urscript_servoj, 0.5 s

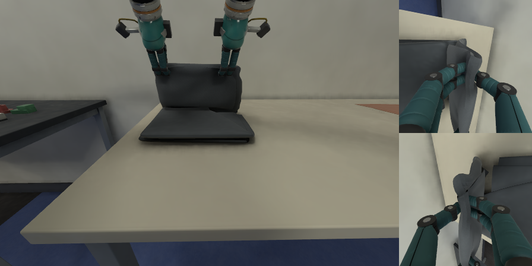R joints 126 52 -98 97 -115 62 83, 659 -78 972, 66 2 -75, -75 -1 -66, 3, tips 0 -11 145, 12 8 147, -12 9 146. L joints 114 56 -83 99 -121 72 77, 659 112 969, 66 2 -75, 75 0 66, 3, tips 0 16 146, 12 -4 147, -12 -4 146. Torso joints 412. Base. Head 0 26. Camera 192 0 973, 90 0 -44, 0 -100 0
servoj([2.1964, 0.9079, -1.7033, 1.6967, -2.0107, 1.0821, 1.4489]) # right
rq_move(249) # right
set_thumb([0.000, -0.011, 0.145]) # right
set_index([0.012, 0.008, 0.147]) # right
set_middle([-0.012, 0.009, 0.146]) # right
servoj([1.9931, 0.9749, -1.4422, 1.7326, -2.1147, 1.2485, 1.3485]) # left
rq_move(249) # left
set_thumb([0.000, 0.016, 0.146]) # left
set_index([0.012, -0.004, 0.147]) # left
set_middle([-0.012, -0.004, 0.146]) # left
set_torso([0.412])
set_base([0.000, 0.000, 0.0000])
set_head([0.0004, 0.4512])

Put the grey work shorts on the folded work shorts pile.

servoj([2.1417, 0.9489, -1.7192, 1.9394, -2.1720, 1.1559, 1.6707]) # right
rq_move(255) # right
set_thumb([0.000, 0.017, 0.129]) # right
set_index([0.012, -0.016, 0.135]) # right
set_middle([-0.012, -0.011, 0.136]) # right
servoj([1.9254, 1.0109, -1.4683, 1.9711, -2.2534, 1.3211, 1.5586]) # left
rq_move(255) # left
set_thumb([0.000, -0.015, 0.129]) # left
set_index([0.012, 0.020, 0.134]) # left
set_middle([-0.012, 0.017, 0.134]) # left
set_base([0.000, 0.000, -0.0001])
